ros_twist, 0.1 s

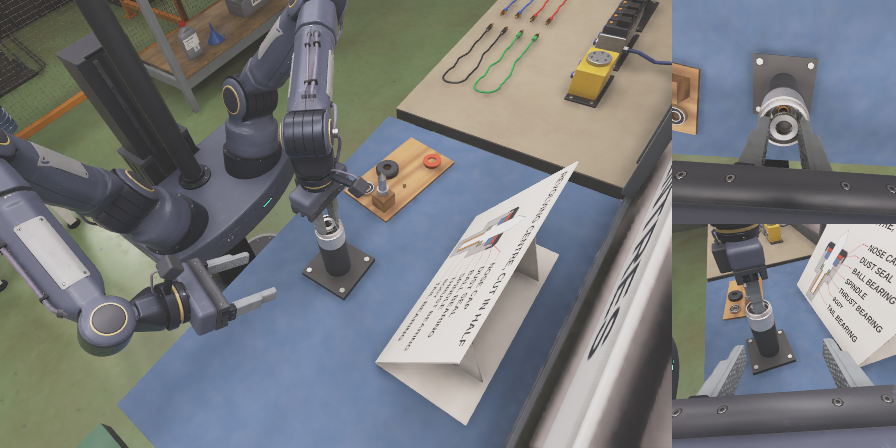R 467 -184 244, 24 86 -45, 96 -27 0, 80. L 461 3 179, -1 -1 -100, 0 -100 1, 28. Base. Camera 850 -328 832, -45 41 -79, 79 60 -14

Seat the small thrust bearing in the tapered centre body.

right_twist: {linear: {x: 0.000, y: 0.000, z: 0.000}, angular: {x: 0.00, y: 0.00, z: 0.00}}
right_gripper: {position: 0.080}
left_twist: {linear: {x: 0.000, y: 0.000, z: 0.000}, angular: {x: 0.00, y: 0.00, z: 0.00}}
left_gripper: {position: 0.043}
cmd_vel: {linear: {x: 0.000, y: 0.000}, angular: {z: 0.00}}
